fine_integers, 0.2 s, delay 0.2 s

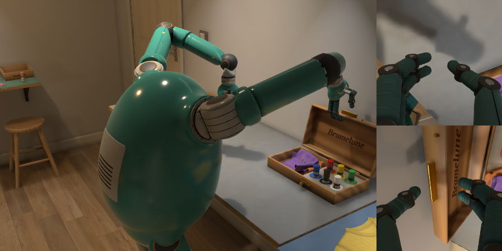R 700 -103 246, 50 1 -86, -86 -2 -50, 57, tips 0 -38 145, 12 36 146, -12 37 146. L 404 253 173, 0 0 -100, 87 -49 0, 24, tips 0 21 146, 12 -20 147, -12 -20 147. Base. Camera -540 -1087 796, 45 81 -37, 87 -50 -2
70007,-10309,24595,-19430,19040,-5161,5723,0,-3782,14545,1151,3647,14643,-1151,3655,14634,40432,25269,17347,-27080,-15908,-40,2410,0,2132,14556,1151,-1996,14675,-1152,-1979,14660,0,0,0

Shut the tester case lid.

69772,-10556,22385,-19428,19047,-5161,4670,0,-3282,14545,1151,3147,14643,-1152,3155,14634,40423,25264,17348,-27079,-15906,-42,2433,0,2141,14554,1151,-1992,14668,-1152,-1987,14655,-9,17,0
